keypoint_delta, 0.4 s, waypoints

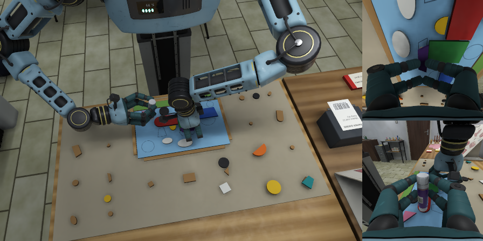R -114 693 459, 93 18 32, 33 0 -94, 16, tips 18 -16 131, 19 17 130, -19 17 131, -19 -16 130. L 27 777 420, 19 98 3, -16 0 99, 6, tips 19 11 109, 19 -11 108, -19 -7 108, -19 7 108. Base. Camera 805, -2 86 50, 100 2 0

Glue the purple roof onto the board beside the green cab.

R500500500505500486495500514t500522490i501464477m501464478r501536477 L499519499501499497500499506t500499499i500502499m500502499r500498499 B500500500
